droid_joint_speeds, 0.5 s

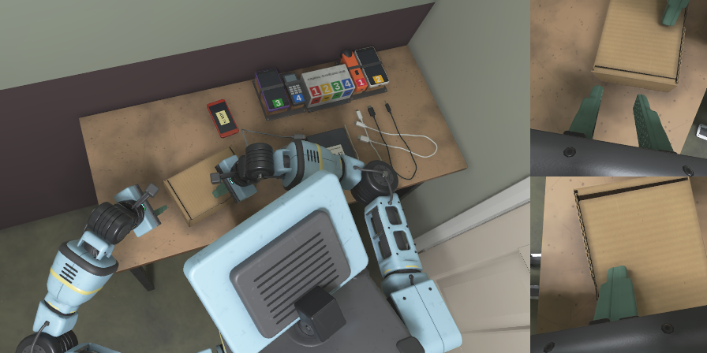R joints 115 16 -76 90 -93 76 -34, 535 58 77, 5 45 -89, 96 24 18, 0. L joints 98 58 -48 115 88 -76 -28, 539 219 134, 35 -50 -79, -93 -25 -26, 36. Torso joints 306. Base. Camera 153 213 1302, 30 -22 -93, -32 -94 12

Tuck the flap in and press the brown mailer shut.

[-0.05, 0.26, 0.16, 0.29, -0.10, -0.22, 0.25, 0.71, 0.00, 0.00, 0.00, 0.01, 0.00, 0.00, 0.01, 1.00, 0.000, 0.000, 0.000, 0.000]
